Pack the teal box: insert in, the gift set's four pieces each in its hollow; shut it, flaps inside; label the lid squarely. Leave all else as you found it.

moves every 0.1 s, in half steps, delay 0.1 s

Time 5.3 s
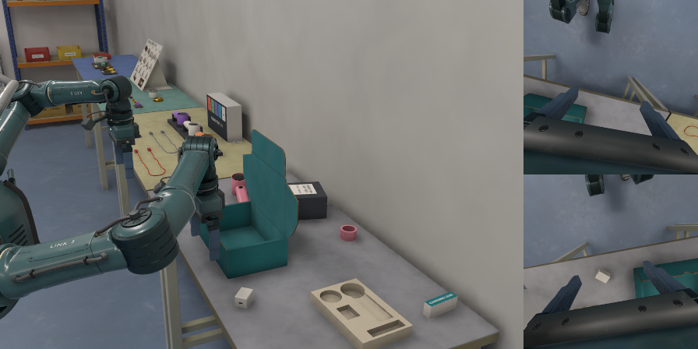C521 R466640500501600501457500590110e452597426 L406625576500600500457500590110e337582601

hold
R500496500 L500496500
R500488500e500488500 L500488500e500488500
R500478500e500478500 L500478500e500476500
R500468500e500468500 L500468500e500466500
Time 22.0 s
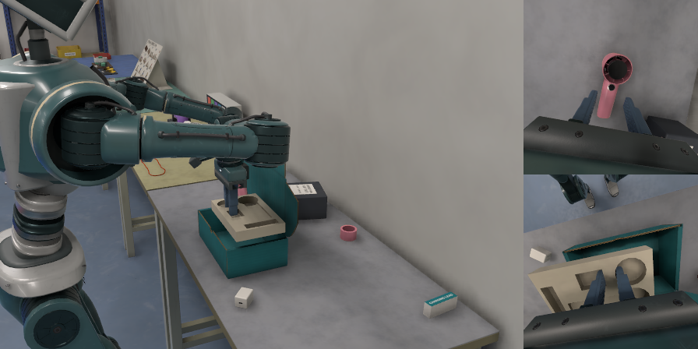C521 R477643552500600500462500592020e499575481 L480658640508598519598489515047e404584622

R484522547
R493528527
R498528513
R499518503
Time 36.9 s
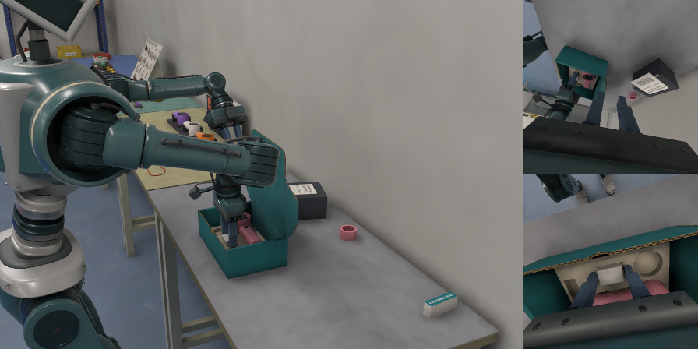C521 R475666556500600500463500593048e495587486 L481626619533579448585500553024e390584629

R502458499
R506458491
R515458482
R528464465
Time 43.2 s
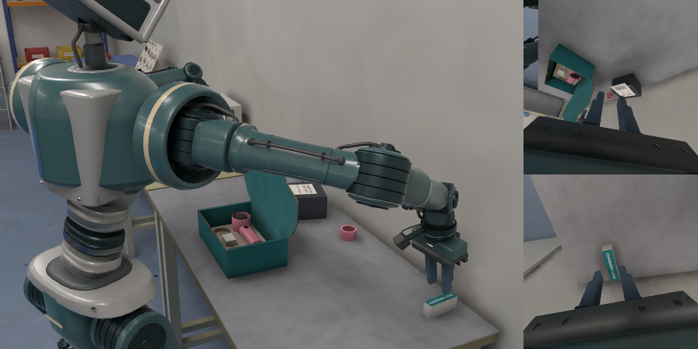C521 R592659488515598508452500588030e541573430 L468620637547579461564500577024e388580607

hold
R500512500
R502526499502500499500
R502532499
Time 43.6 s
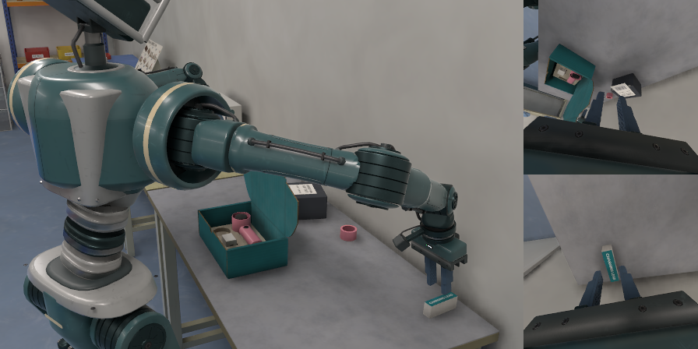C521 R592662488516598509452500588030e541574430 L468620637547579461564500577024e388580607

R500532500
R500530500
R500526500500500500497e503502512
R500524500
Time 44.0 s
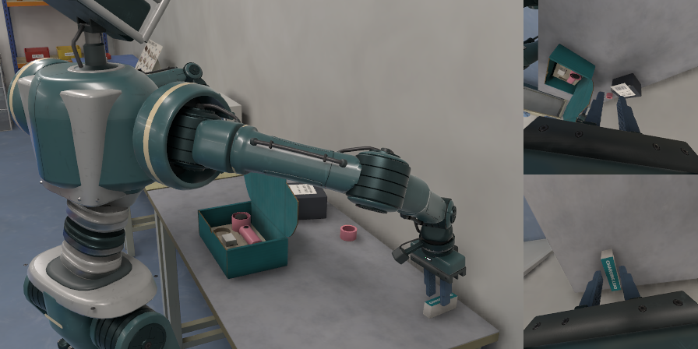C521 R592668488516598509452500588027e542576433 L468619637547579461564500577024e388580607

R502522499502500499497
R499514498500500500500
R500504500500500500497
hold
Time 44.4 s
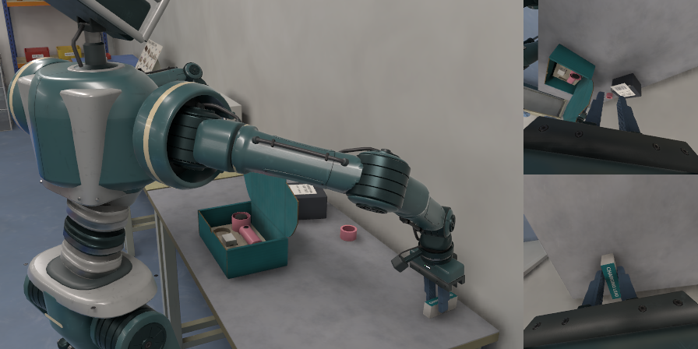C521 R592671488516598509452500588021e542577434 L468620637547579461564500577024e388580607

R500500500500500500497
hold
R500498500
R498484501
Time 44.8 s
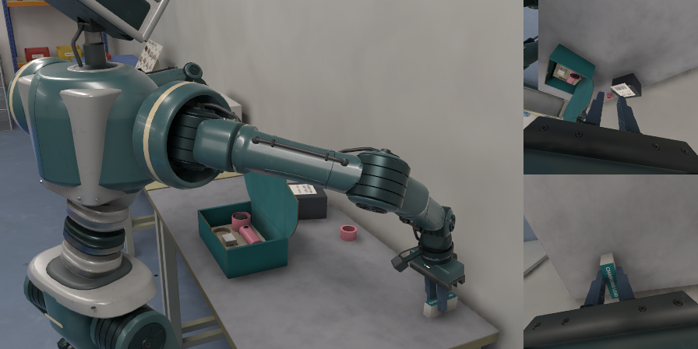C521 R592671488516598509452500588020e542577434 L468620637547579461564500577024e388580607

R492470502
R475462506500502500500
R455462511500502500497
R430466519500502500500
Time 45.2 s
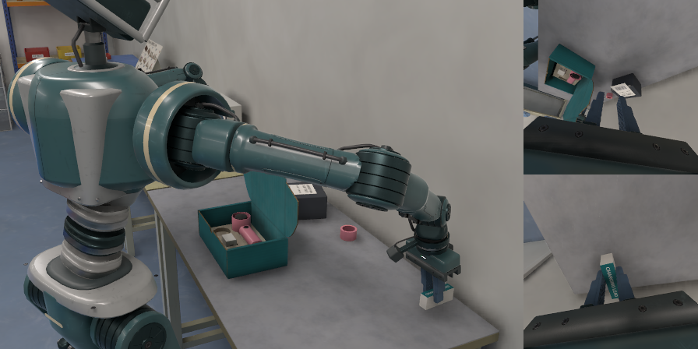C521 R587664490516598509453500588019e541573429 L468620637547579461564500577024e388580607

R411472523500504500500
R402478527
R401484525500502500500
R397486527501504502500
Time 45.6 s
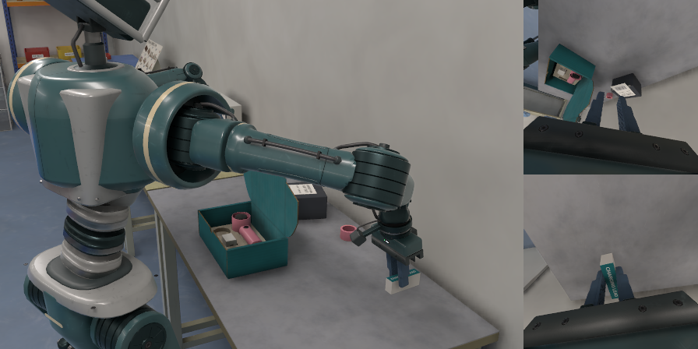C521 R569659494517598509455500589019e539572425 L468620637547579461564500577024e388580607

R397488527
R399490526498502501500
R398488529498502501500
R399488531500504500500e515502533
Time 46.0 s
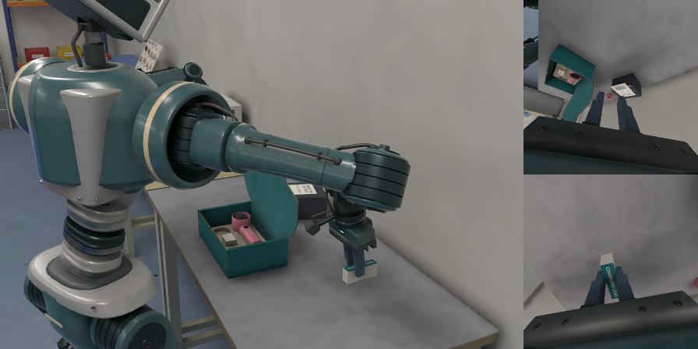C521 R544656501516598508457500590019e540573427 L468620637547579461564500577024e388580607

R399488531
R399486533501504502500
R401488534
R405488544500504500500
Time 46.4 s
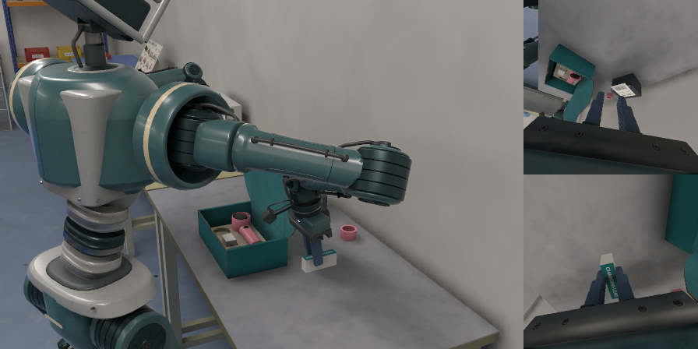C521 R521653508516598508459499591019e544575439 L468619637547579461564500577024e388580607

R408486553
R415482561500504500500
R423480565
R436482572501502502500e488506612
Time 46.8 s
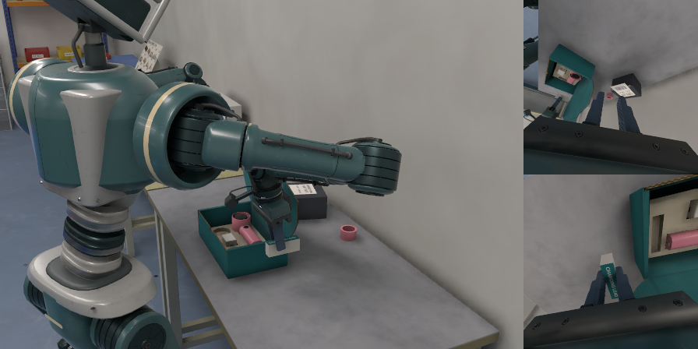C521 R502649521517598507461500592019e545581463 L468620637547579461564500577024e388580607

R446486577501504502500e481504605
R456502571
R468524559
R478544544
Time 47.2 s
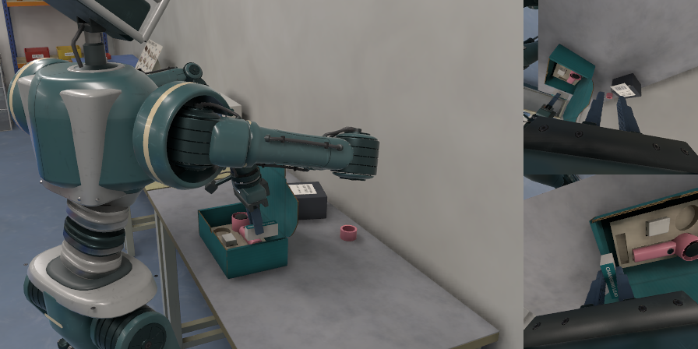C521 R493649534516598507463499593019e541582480 L468620637547579461564500577024e388580607

R482558532
R490554518
R497540507500500500500
R498520501
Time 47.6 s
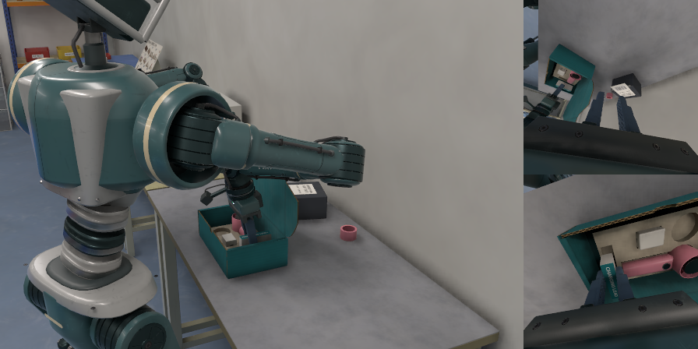C521 R490660540516598507463500593019e537589487 L468620637547579461564500577024e388580607

R500506500
hold
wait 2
R499502498
R496504498
